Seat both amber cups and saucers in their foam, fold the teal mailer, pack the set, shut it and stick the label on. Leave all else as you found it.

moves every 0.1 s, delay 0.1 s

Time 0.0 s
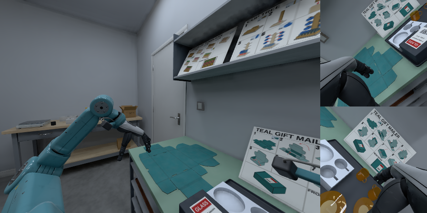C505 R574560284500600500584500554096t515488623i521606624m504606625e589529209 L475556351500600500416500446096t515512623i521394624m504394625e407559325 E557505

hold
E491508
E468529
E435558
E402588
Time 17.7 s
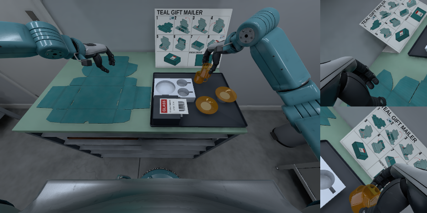C556 R554579358500600500492500600048t515516625i521579625m504579625e599563287 L439577358507598519467521408030t515476624i521431626m504431626e382512274 E500556

R483499498500519500500
R483500498500519500500
R482500499500520500500
R483500499500520500500
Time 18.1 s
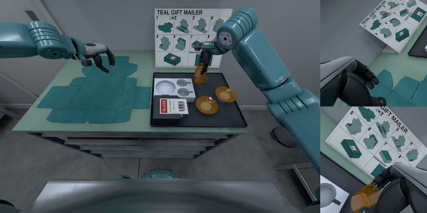C556 R547579358499600500521500598048t515516625i521579625m504579625e590564292 L439577358507598519467521408030t515476624i521431626m504431626e382512274 E500556

R483500498500519500500
R483500498499519500500t500513498
R482500499499519500500e478486513
R481500499500519500500e489468515
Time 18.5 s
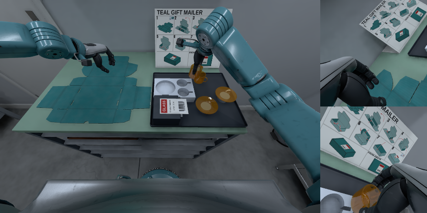C556 R539579357499600500548501588048t515516624i521579625m504579625e580562297 L439577358507598519467521408030t515476624i521431626m504431626e382512274 E500556

R483500499500520499500e493457515
R485500498500520500500e488458513
R486500499500520500500e484464510
R488503499500519500500e482470508
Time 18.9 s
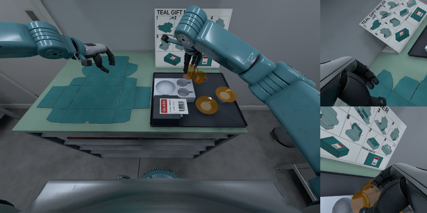C556 R532579357500600500571500571048t515516624i521579625m504579625e575545303 L439577358507598519467521408030t515476624i521431626m504431626e382513274 E500556

R489512499500514500500e484481505
R490521499500508501500e489492502
R494518499e494498501
hold
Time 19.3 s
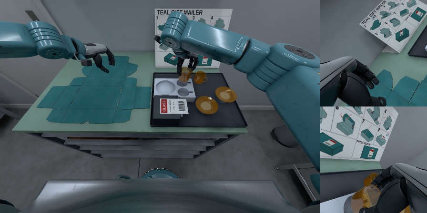C556 R528585356500600500582500557048t515516624i521579625m504579625e570541304 L439577358507598519467521408030t515476624i521431626m504431626e382513274 E500556

R500501500500500500500
hold
hold
R500507499e501499500
R501515499e502499500
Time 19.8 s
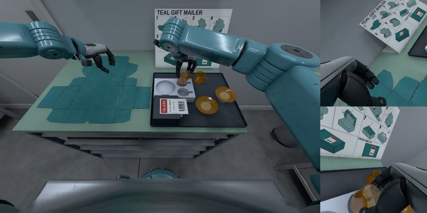C556 R528586356500600500582500557048t515516624i521579625m504579625e570540304 L439577358507598519467521408030t515476624i521431626m504431626e382513274 E500556

R502513499e502499500
hold
hold
hold
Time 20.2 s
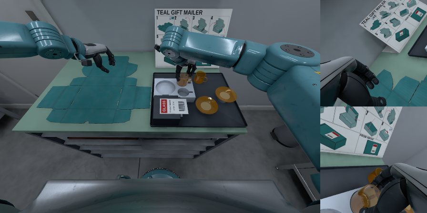C556 R528590356500600500582500557048t515516624i521579625m504579625e570540304 L439577358507598519467521408030t515476624i521431626m504431626e382513274 E500556

R499500500
R500502500
R500504500
R500506500e500499500
R500506500e500497500
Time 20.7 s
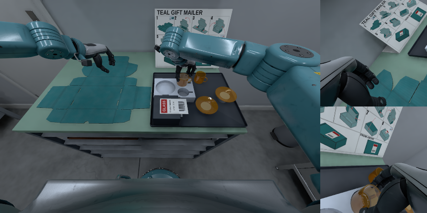C556 R528591356500600500582500557048t515516624i521579625m504579625e570540304 L439577358507598519467521408030t515476624i521431626m504431626e382513274 E500556

R500505500e500498500
R500505500e500499500
R500506500e499500500
R500506500e499501500
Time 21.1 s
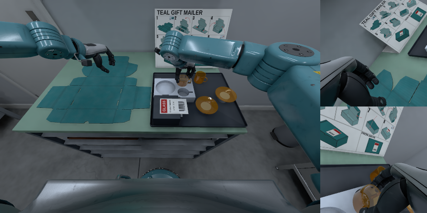C556 R528594356500600500582500557048t515516624i521579625m504579625e570540304 L439577358507598519467521408030t515476624i521431626m504431626e382512274 E500556

R500506500
R500506500
R500506500
R500506500
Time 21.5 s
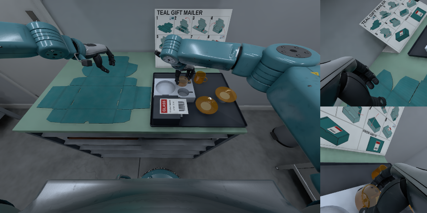C556 R528597356500600500582500557048t515516624i521579625m504579625e570541304 L439577358507598519467521408030t515476624i521431626m504431626e382513274 E500556

R500506500
R500500500
hold
hold
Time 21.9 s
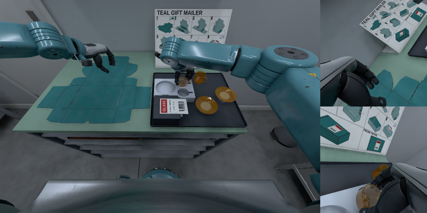C556 R528597356500600500582500557048t515516624i521579625m504579625e570541304 L439577358507598519467521408030t515476624i521431626m504431626e382513274 E500556

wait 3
Rt500511499i500493500m501496500
Rt500505500i500497500m500498500
Rt500499500i500501500m500501500
Rt500499500
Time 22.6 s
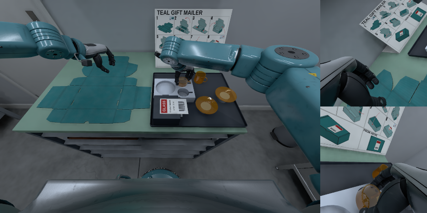C556 R528597356500600500582500557053t515513625i521581625m504581625e570541304 L439577358507598519467521408030t515476624i521431626m504431626e382513274 E500556

Rt500498500i500502500m500502500
Rt500498500i500502500m500502500
Rt500495500i500505500m500505500
Ri500504500m500504500
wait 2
R501499500
R503483501
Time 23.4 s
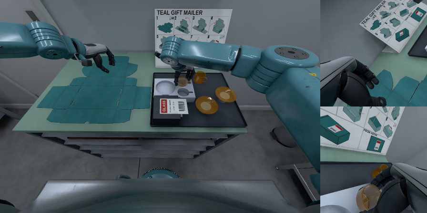C556 R528597356500600500582500557061t515509625i521585625m504585625e570541304 L439577358507598519467521408030t515476624i521431626m504431626e382513274 E500556

R505464502e505473500
R507466504500494500500e510471499
R508483504500487500500t500499500i500501500m500501500e517483497
R510496505499483500500e522494495
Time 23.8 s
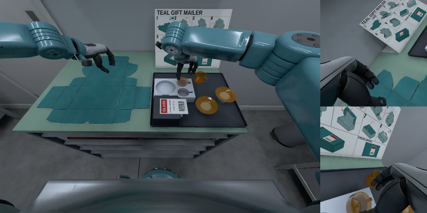C556 R531586357500600500579500562061t515509625i521585625m504585625e574533304 L440577358507598519467521408030t515476624i521431626m504431626e382513275 E500556

R512499506500482500500t500498500i500502500m500502501e524497494
R513500507500481500500e524498493
R514501507500481500500m500501500
R514502508500482501500i500501500
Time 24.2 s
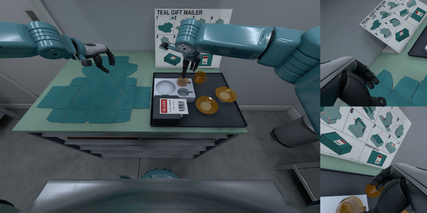C556 R536586360500600500560500580065t515507625i521586625m504587626e584532301 L439577358507598519467521408030t515476624i521431626m504431626e382513274 E500556

R514503508500482500500t500499500i500501500m500501500
R514502508500482500500
R515502507500481500500t500498500i500501500m500502500
R515502507500481501500i500501500
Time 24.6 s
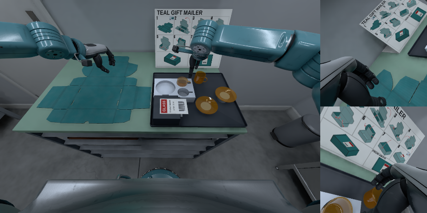C556 R542587363500600500536500593066t515507625i521587625m504588626e594533297 L439577358507598519467521408030t515476624i521431626m504431626e382513274 E500556

R515502507500482501500i500502500
R514502507501482500500e517500490
R514502508501482500500t500499500m500501500e516499490
R514502508500482500500
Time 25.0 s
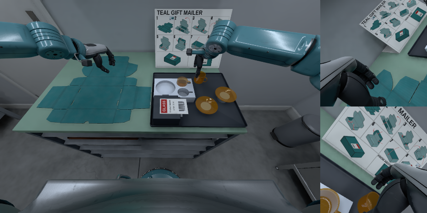C556 R548587366500600500510500600069t515505625i521589626m504589625e601533292 L439577358507598519467521408030t515476624i521431626m504431626e382513274 E500556

R515503508499482500500t500498500i500501500m500501500
R514503507500482500500
R514502507500482501500
R510501505500488501500
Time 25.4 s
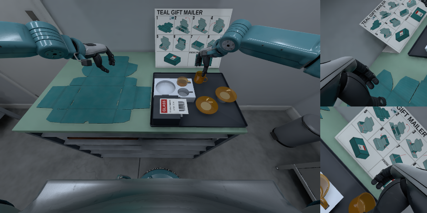C556 R553588369500600500483500599071t515504625i521590626m504590625e606535289 L439577358507598519467521408030t515476624i521431626m504431626e382512274 E500556

R504500503500495500500
hold
hold
R500512498
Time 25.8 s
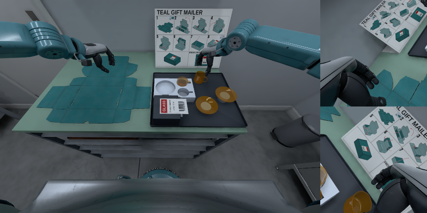C556 R555588370500600499476501597071t515504625i521590626m504590625e606535289 L439577358507598519467521408030t515476624i521431626m504431626e382512274 E500556

R500523497
R501525498
R500519499
R500511500
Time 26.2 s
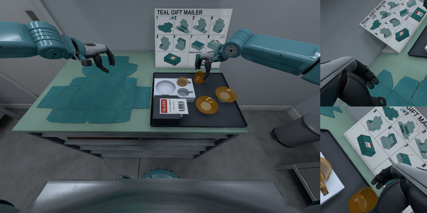C556 R556596369500600499476501597071t515503625i521590626m504590625e606539289 L439577358507598519467521408030t515476624i521431626m504431626e382512274 E500556

R500504500
hold
Rt501502500i500498500m500497500
Rt501507500i500492500m500492500
Rt500511500i500489500m500488500
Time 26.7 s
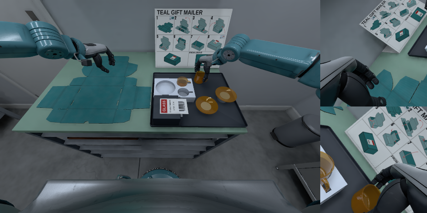C556 R555598369500600499476501597070t515504625i521589626m504588625e606540289 L439577358507598519467521408030t515476624i521431626m504431626e382512274 E500556

Rt500511500i500489500m500488500
Rt500510500i500495500m500495500
Rt500498500i500495500m501500500
Rt500501500i500498500m500499500
